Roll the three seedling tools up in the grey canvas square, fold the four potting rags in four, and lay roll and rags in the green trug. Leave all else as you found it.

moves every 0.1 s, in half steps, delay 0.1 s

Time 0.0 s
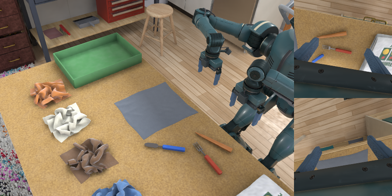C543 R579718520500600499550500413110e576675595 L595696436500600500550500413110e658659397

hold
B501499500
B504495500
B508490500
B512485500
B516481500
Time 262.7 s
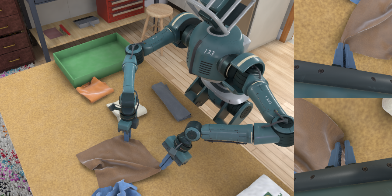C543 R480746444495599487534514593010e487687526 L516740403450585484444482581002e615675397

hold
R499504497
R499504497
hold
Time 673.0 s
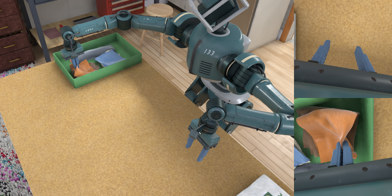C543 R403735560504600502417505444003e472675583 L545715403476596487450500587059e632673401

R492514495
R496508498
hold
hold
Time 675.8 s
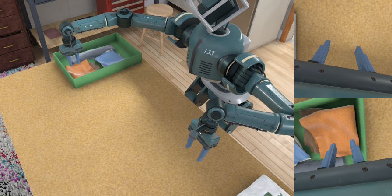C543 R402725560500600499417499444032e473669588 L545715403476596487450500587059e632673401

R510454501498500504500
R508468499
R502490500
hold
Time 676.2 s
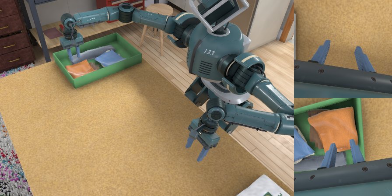C543 R404717560497600498417497444032e474666591 L545715403476596487450500587059e632673401

hold
hold
hold
R514480503498500500540e507484520
R529462506498500502540e515472539
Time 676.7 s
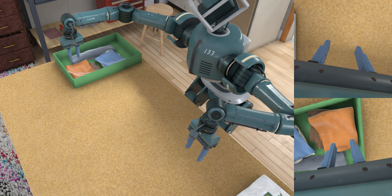C543 R404717560497600498417497444032e474666591 L545715403476596487450500587059e632673401

R535454507498500502540
R534458505498500502540
R534460505498500502536
R536460505
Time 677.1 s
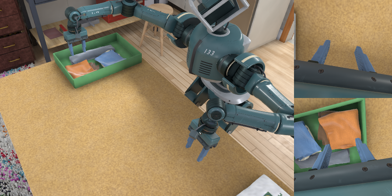C543 R412707561495600497418494444067e479661602 L545715402476596487450500587059e632673401

R540464505
R540466503500500502500
R540468505502500502500
R542470505504500504500
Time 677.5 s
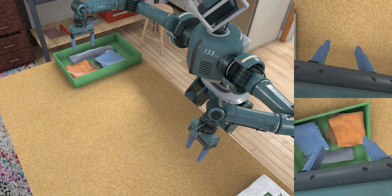C543 R419700562494600496418493444090e482659608 L545715402476596487450500587059e632673401

R544472503506500504500
R546472503506502504500
R546472501506502504500
R548474500506500502500
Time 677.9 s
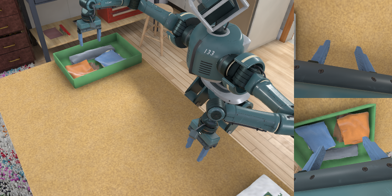C543 R430693563490600501417493444090e487658615 L545715402476596487450500587059e632673401

R550476498506500502500
R552478498506500504500
R554478498506500504500
R552482498506500504500
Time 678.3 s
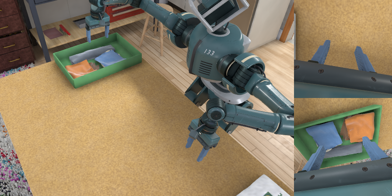C543 R440688563488599505418493444090e489658617 L545715403476596487450500587059e632673401

R530490500
R510498501
hold
R500500500
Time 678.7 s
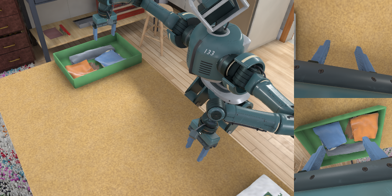C543 R447686563486599508418493444090e490658619 L545715403476596487450500587059e632673401

R504500498
R523502486498504496500e504494502
R544504477494510494500e504494502
R556506472493512492500e504496504
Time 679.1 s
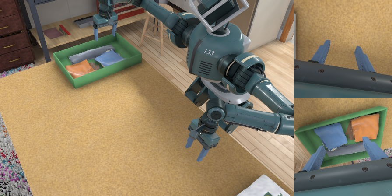C543 R449686561487599507417493445090e490657619 L545715403476596487450500587059e632674401

R556506470493510492500
R556506470493510492500
R556506472493510492500
R556506472491510493500
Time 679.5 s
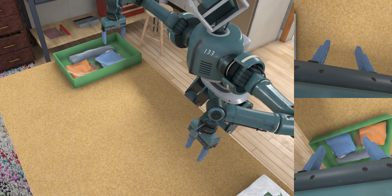C543 R463687554494600502412495453090e491656620 L545715402476596487450500587059e632673401

R554506472491510493500
R556506470493512492500
R556506470493512492500
R556504470493510492500
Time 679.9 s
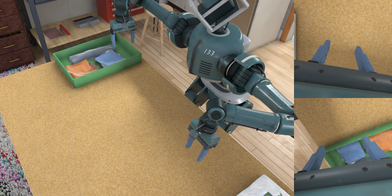C543 R474688549498600498408497460090e491656620 L545715403476596487450500587059e632673401

R552504474493508492500
R531502484496506496500
R510502495
hold
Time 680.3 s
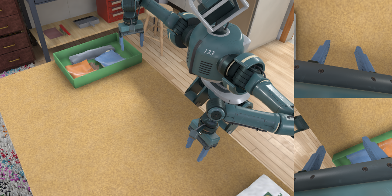C543 R484689543502600494406500466090e491655619 L545715403476596487450500587059e632673401

R500500500
hold
hold
hold
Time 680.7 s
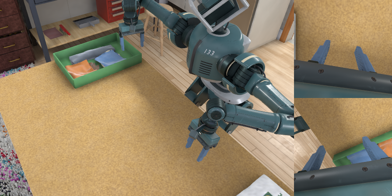C543 R484689543502600493406500466090e491655619 L545715403476596487450500587059e632673401

hold
hold
hold
hold
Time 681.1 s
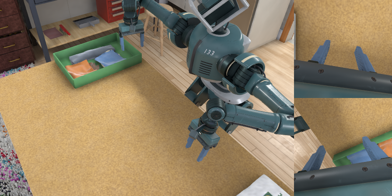C543 R484689543502600494406500466090e491655619 L545715403476596487450500587059e632673401

done
